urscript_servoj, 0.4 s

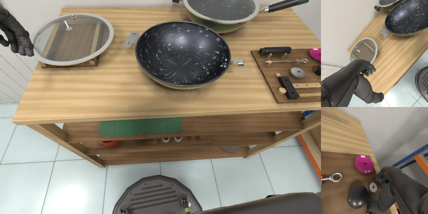R joints 19 95 -25 77 71 -51 48, 418 -723 11, 0 0 -100, 63 -78 0, 24, tips 16 19 106, 16 74 108, 6 43 74, -10 40 66, -21 39 60. L joints 96 55 -52 113 90 -106 36, 422 238 202, -25 9 -96, -91 33 26, 67, tips 15 -6 124, 21 -88 126, 4 -87 125, -12 -88 122, -27 -87 110. Torso joints 206. Base. Head -10 52. Camera 128 -15 435, 50 -11 -86, -17 -98 2
servoj([0.3331, 1.6613, -0.4290, 1.3393, 1.2387, -0.8834, 0.8306]) # right
rq_move(190) # right
set_thumb([0.016, 0.019, 0.106]) # right
set_index([0.016, 0.074, 0.108]) # right
set_middle([0.006, 0.043, 0.074]) # right
set_ring([-0.010, 0.040, 0.066]) # right
set_little([-0.021, 0.039, 0.060]) # right
servoj([1.6748, 0.9622, -0.9115, 1.9778, 1.5760, -1.8583, 0.6299]) # left
rq_move(78) # left
set_thumb([0.015, -0.006, 0.124]) # left
set_index([0.021, -0.088, 0.126]) # left
set_middle([0.004, -0.087, 0.125]) # left
set_ring([-0.012, -0.088, 0.122]) # left
set_little([-0.027, -0.087, 0.110]) # left
set_torso([0.206])
set_base([0.000, 0.000, 0.0000])
set_head([-0.1736, 0.9088])

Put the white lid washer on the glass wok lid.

servoj([0.3300, 1.6595, -0.4385, 1.3403, 1.2337, -0.8646, 0.8432]) # right
set_thumb([0.016, 0.020, 0.106]) # right
set_little([-0.021, 0.040, 0.060]) # right
set_index([0.021, -0.088, 0.125]) # left
set_middle([0.004, -0.088, 0.125]) # left
set_little([-0.028, -0.090, 0.108]) # left
set_base([0.000, 0.000, 0.0006])
